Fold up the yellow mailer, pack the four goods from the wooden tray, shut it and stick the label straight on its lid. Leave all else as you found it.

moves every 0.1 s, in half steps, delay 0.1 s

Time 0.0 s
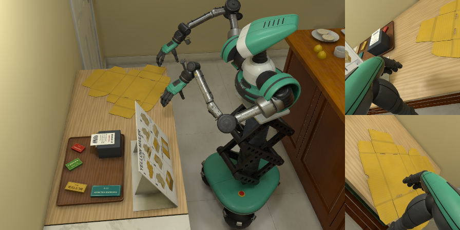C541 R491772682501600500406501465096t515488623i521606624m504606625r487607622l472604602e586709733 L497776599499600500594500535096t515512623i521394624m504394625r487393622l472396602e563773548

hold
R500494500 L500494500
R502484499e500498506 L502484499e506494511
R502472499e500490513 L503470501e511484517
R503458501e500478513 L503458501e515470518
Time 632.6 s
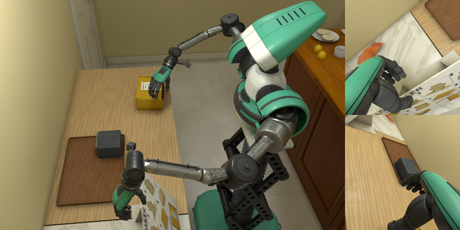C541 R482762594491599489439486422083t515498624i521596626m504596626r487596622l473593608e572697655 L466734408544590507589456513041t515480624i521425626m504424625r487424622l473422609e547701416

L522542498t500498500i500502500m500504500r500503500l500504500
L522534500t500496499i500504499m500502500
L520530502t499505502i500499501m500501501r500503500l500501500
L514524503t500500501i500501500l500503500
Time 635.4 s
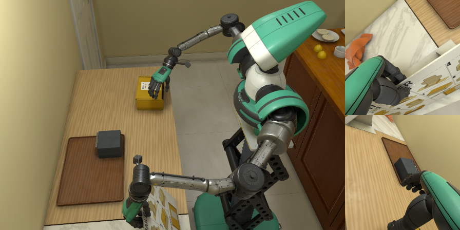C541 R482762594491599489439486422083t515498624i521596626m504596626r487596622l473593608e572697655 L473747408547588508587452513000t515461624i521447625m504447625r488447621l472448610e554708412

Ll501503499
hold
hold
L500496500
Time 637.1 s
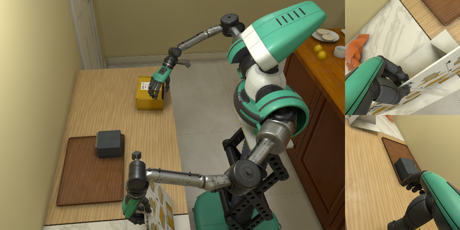C541 R482762594491599489439486422083t515498624i521596626m504596626r487596622l473593608e572697655 L474742408553584505584447508000t517461624i526448625m504448625r488448621l473450609e550705414

L502498500500500498500
hold
Lt502471486i494515493
hold
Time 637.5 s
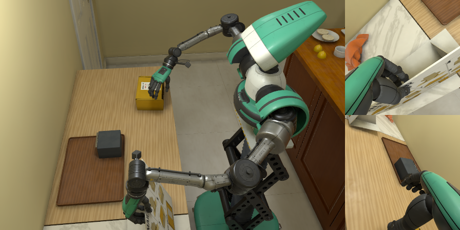C541 R482762594491599489439486422083t515498624i521596626m504596626r487596622l473593608e572697655 L474742408554584505584446507000t517461624i526448625m504448625r488448621l473450609e550705414

Li493515492
hold
L502498500l501501500
Li500514494r500501500
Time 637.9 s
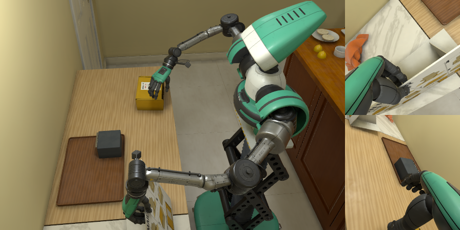C541 R482762594491599489439486422083t515498624i521596626m504596626r487596622l473593608e572697655 L474742408554584505584446507000t515460624i519448624m504448625r488449620l473450609e550705414

Li502513495m500508496r500501500
hold
Li501515493l499500500
L505496507500502500500
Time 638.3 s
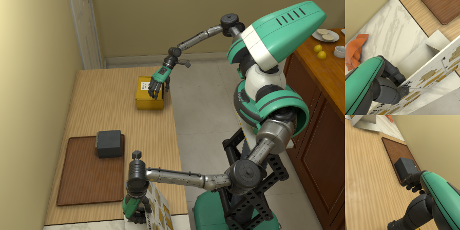C541 R482762594491599489439486422083t515498624i521596626m504596626r487596622l473593608e572697655 L474742408554584505584446507000t515460624i519447625m504448625r488449620l474451609e550705414

L514490516500504498500
L522486524498506498500
L523484529498508498500
L518486540500508498500
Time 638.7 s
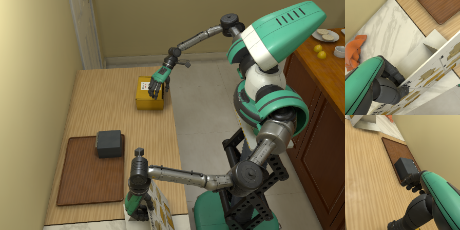C541 R482762594491599489439486422083t515498624i521596626m504596626r487596622l473593608e572697655 L477741411554584504584445505000t515460624i517447625m503448625r488450620l473451609e552706413

L508490559t502473486r500501500e502498498
L500494578500502498500
L494496590
L492498596
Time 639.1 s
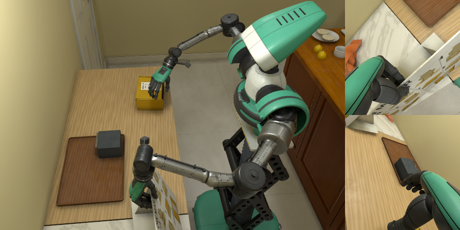C541 R482762594491599489439486422083t515498624i521596626m504596626r487596622l473593608e572697655 L479739423555584501583445502000t515459624i517446625m503448625r488450620l473451609e553706412

L492498596
L492498596500502498500
L492498596
L492498596
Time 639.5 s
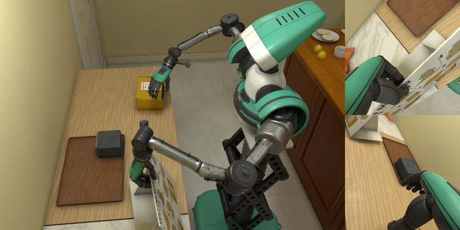C541 R482762594491599489439486422083t515498624i521596626m504596626r487596622l473593608e572697655 L477739443555583501583445502000t515459624i517446625m503448625r488450620l473451609e548708417

L492498598e468500533
L492498598502500500500
L492496596t501473487i503516493r500502499
L494498596e466486539
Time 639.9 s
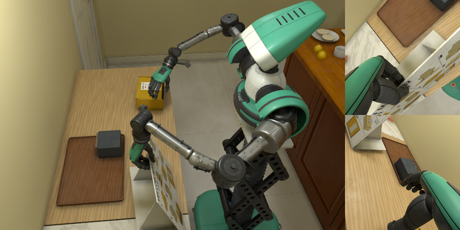C541 R482762594491599489439486422083t515498624i521596626m504596626r487596622l473593608e572696655 L475739464556583501583444501000t515459624i517446625m503448625r488450620l473451609e541709424

L494498596500502500500e465482543
L492498594t499472486i495513494e465488549
L492498592
L493500584
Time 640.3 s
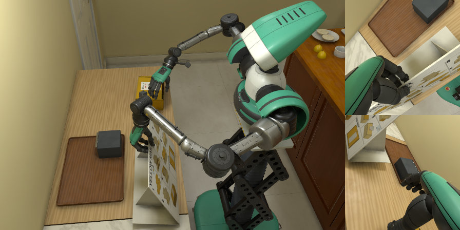C541 R482762594491599489439486422083t515498624i521596626m504596626r487596622l473593608e572696655 L474739484556583500583444500000t515461624i525448624m503448625r487449621l473451609e533707433

L494500574
L495502562t502473486i500515493
L496502556
L498502542
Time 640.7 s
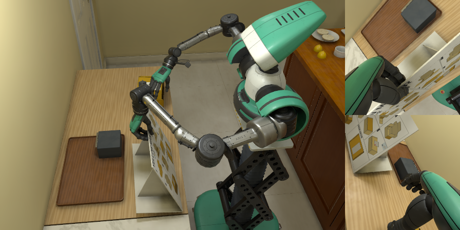C541 R482762594491599489439486422083t515498624i521596626m504596626r487596622l473593608e572697655 L472739500556583500583444500000t513460624i519446625m503448625r487451620l473451609e527706444

L498500520
L500498504
hold
hold
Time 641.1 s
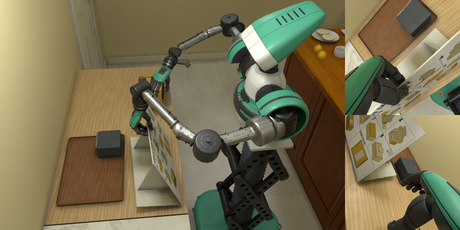C541 R482762594491599489439486422083t515498624i521596626m504596626r487596622l473593608e572697655 L472740506555583500583445500000t513460623i518447624m503448625r487451620l473451609e526706448

hold
L496506502
L490514501500500502500
L486516501500500504500
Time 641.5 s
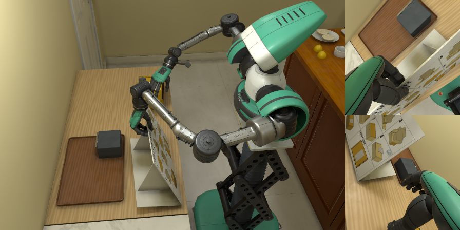C541 R482762594491599489439486422083t515498624i521596626m504596626r487596622l473593608e572697655 L472740506555583501583445500000t513460623i518446624m503448625r487451620l473451609e526707448

L486514501499500506500
L486514501499500506500
L484512498500500504500
L482510498500498504500
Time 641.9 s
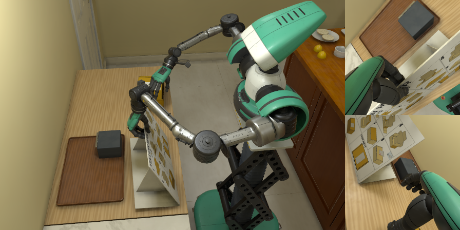C541 R482762594491599489439486422083t515498624i521596626m504596626r487596622l473593608e572697655 L468744506552585500585448500000t513460623i518447624m503448625r487450620l473451609e526708449

L482510498499498506500
L482510498499498506500
L482510496500498504500t503474488r501503499
hold
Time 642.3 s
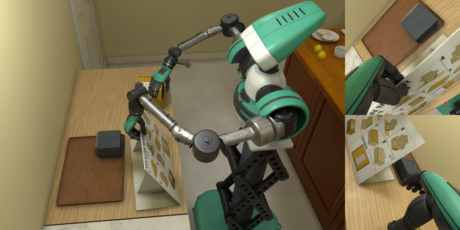C541 R482762594491599489439486422083t515498624i521596626m504596626r487596622l473593608e572697655 L464746505549587501587451501000t513459623i518447624m503448625r487450621l473451609e525708450

L496500500500500502500
hold
hold
L500500500t502480492i502513495m501506497
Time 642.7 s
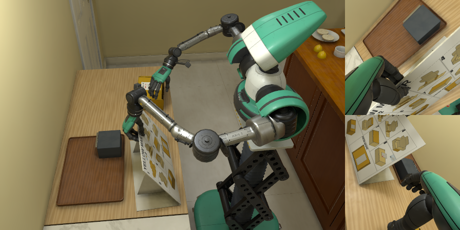C541 R482762594491599489439486422083t515498624i521596626m504596626r487596622l473593608e572697655 L463747505548588501588452501000t513460623i518447624m503448625r488450621l473451609e525708450

Lt501493498i501504499m500502499r500501500
Lt500501500i499499500m500499500r500499500l500499500
Li499499500m500498500r500498500l500498500
Lt500501500i499498500m500498500r500497500l500497500
Lt500502500i499498500m500497500r500497500l500497500
Lt500504500i500495500m500494500r500494500l499494500
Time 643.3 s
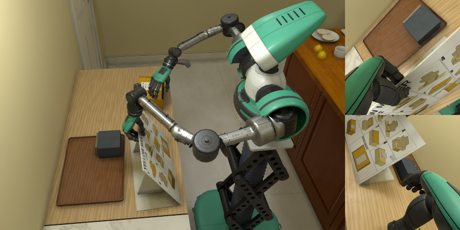C541 R482762594491599489439486422083t515498624i521596626m504596626r487596622l473593608e572697655 L463747505548588501588452501002t513462624i518445625m503446625r487447621l473448609e525708450

Lt501505500i502495500m500494500r500493500l499492500
Lt501503500i502497500r500494500
Li502499500m501498500l500493500
Lt501503500i502497500m501497500r500496501l500493500
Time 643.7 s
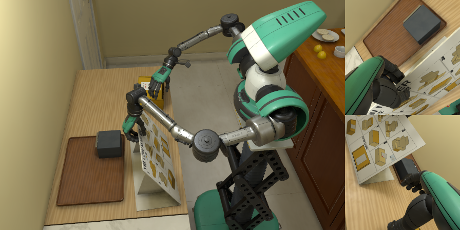C541 R482762594491599489439486422083t515498624i521596626m504596626r487596622l473593608e572697655 L463747505548588501588452501012t514467624i519440625m503440625r487440621l472440609e525708450

Lt501508500i501492500m501492500r500492501l500490500
Lm500493500
Lr500495500
hold
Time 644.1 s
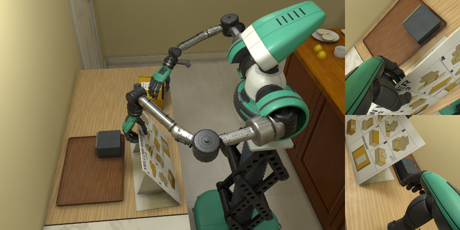C541 R482762594491599489439486422083t515498624i521596626m504596626r487596622l473593608e572697655 L463747505548588501588452501026t515473624i520433625m504433625r487433622l472430609e525708450

hold
L500498500t500502500i501498500m500498500r500498500l500498500
L492486499
L486470499t500503500i500497500m500497500r500497500l500497500
L482462498
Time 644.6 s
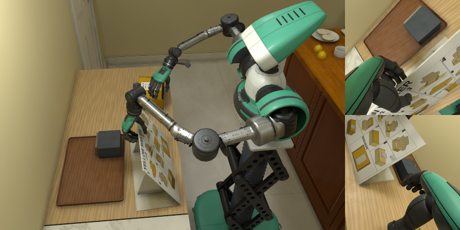C541 R482762594491599489439486422083t515498624i521596626m504596626r487596622l473593608e572697655 L462745505548588501588452501031t515476624i521431625m504430625r487430622l472428609e525708451

L482464498500500502500t500504500i500497500m500497500r500496500l500496500
L488458495499498506500t500505500i500495500m500495500r500495500l500495500
L495452491501498510500t500503500i500497500m500497500r500497500l500497500e501474486
L501446488500498516500t500507500i500493500m500493500r500493500l501495500
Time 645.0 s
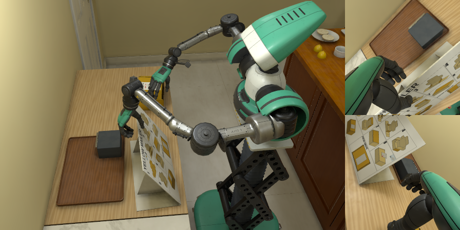C541 R482762594491599489439486422083t515498624i521596626m504596626r487596622l473593608e572697655 L458737504546589501589454502039t515480624i521426625m504426625r487425622l472423609e524703453

L507442487500498520500t500503500i500497500m500497500r500497500l500497500
L510440483500496522500t500508500i500493500m500493500r500493500l500494500
L510438485500496522500t500502500i500498500m500498500r500498500l500497500
L510440485498496522500t500507500i500493500m500493500r500493500l500494500
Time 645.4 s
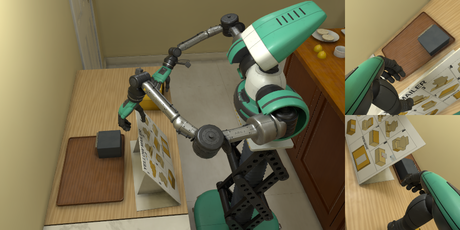C541 R482762594491599489439486422083t515498624i521596626m504596626r487596622l473593608e572697655 L459725501532595502595468504051t514486624i521420625m504420625r487419622l472418609e526699446

L507444487498498520500t501511500i500490500m500490500r500490500l500492500
L505464492499498512500t501515500i500485500m500485500r500486500l500489498
Lm500489500
L500498500500500500500t500506500l500495498
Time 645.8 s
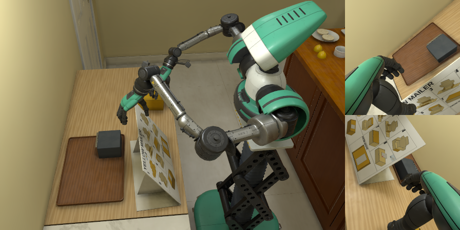C541 R482762594491599489439486422083t515498624i521596626m504596626r487596622l473593608e572697655 L460716499520598501598480506077t515499624i521407625m504407625r487407622l472407608e528696441

L500500500
hold
Ll500498499
hold
hold
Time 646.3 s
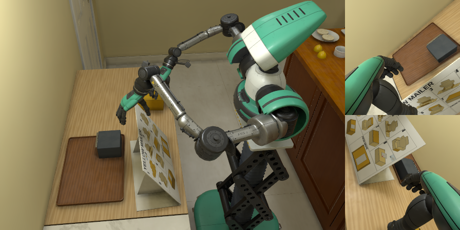C541 R482762594491599489439486422083t515498624i521596626m504596626r487596622l473593608e572697655 L460716499520598501598480506084t515502624i521404625m504404625r487404622l472404606e528696441

hold
hold
hold
hold
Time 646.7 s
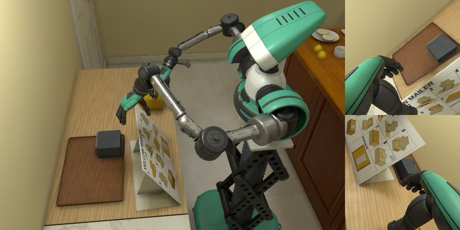C541 R482762594491599489439486422083t515498624i521596626m504596626r487596622l473593608e572697655 L460716499520598501598480506084t515502624i521404625m504404625r487404622l473405607e528696441

hold
hold
hold
hold
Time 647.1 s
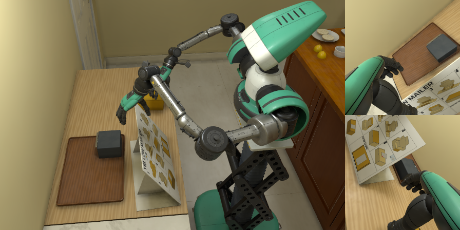C541 R482762594491599489439486422083t515498624i521596626m504596626r487596622l473593608e572697655 L460716499520598501598480506084t515502624i521404625m504404625r487404622l473405607e528696441

done
